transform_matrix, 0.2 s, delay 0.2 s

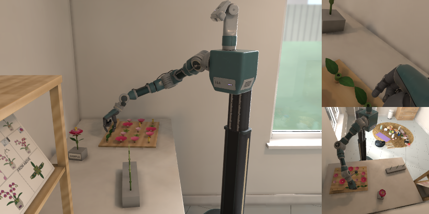R 390 -639 60, 11 18 -98, 87 -49 1, 14, tips 15 26 125, 15 67 125, 6 43 74, -10 40 66, -21 39 60. Base. Camera 1376 856 727, -67 -69 -28, -72 69 0
matrix: 0.473 0.874 0.106 0.390 0.857 -0.485 0.175 -0.639 0.204 0.008 -0.979 0.060; gripper: 0.014; thumb: 0.015 0.026 0.125; index: 0.015 0.067 0.125; middle: 0.006 0.043 0.074; ring: -0.010 0.040 0.066; little: -0.021 0.039 0.060
base: 0.000 0.000 0.000

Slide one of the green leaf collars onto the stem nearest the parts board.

matrix: 0.475 0.875 0.100 0.389 0.856 -0.485 0.181 -0.639 0.207 -0.001 -0.978 0.039; index: 0.016 0.067 0.125; ring: -0.010 0.041 0.066; little: -0.022 0.039 0.059
